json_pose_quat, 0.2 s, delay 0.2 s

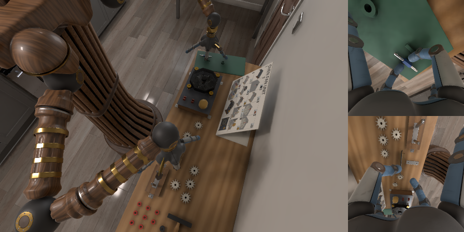R 494 -380 1137, 0 0 -100, -67 75 0, 40, tips 0 -30 179, 144 0 159, 0 30 179, -146 0 157. L 574 436 891, 0 -10 -99, 1 -99 10, 24, tips 0 22 163, 144 0 159, 0 -22 163, -146 0 157. Base. Camera 563 -538 1938, -10 39 -91, 98 22 -2
{"right": {"position": [0.494, -0.380, 1.137], "rotation": [0.000, -0.356, 0.934, 0.001], "gripper": 0.040, "thumb": [0.000, -0.030, 0.179], "index": [0.144, 0.000, 0.159], "middle": [0.000, 0.030, 0.179], "ring": [-0.146, 0.000, 0.157]}, "left": {"position": [0.574, 0.436, 0.891], "rotation": [0.051, 0.999, 0.007, -0.002], "gripper": 0.024, "thumb": [0.000, 0.022, 0.163], "index": [0.144, 0.000, 0.159], "middle": [0.000, -0.022, 0.163], "ring": [-0.146, 0.000, 0.157]}, "base": [0.000, 0.000, 0.000]}

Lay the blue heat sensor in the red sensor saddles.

{"right": {"index": [0.147, 0.000, 0.157]}, "left": {"position": [0.575, 0.436, 0.891], "gripper": 0.010, "thumb": [0.000, 0.014, 0.163], "index": [0.146, 0.000, 0.157], "middle": [0.000, -0.014, 0.162]}}
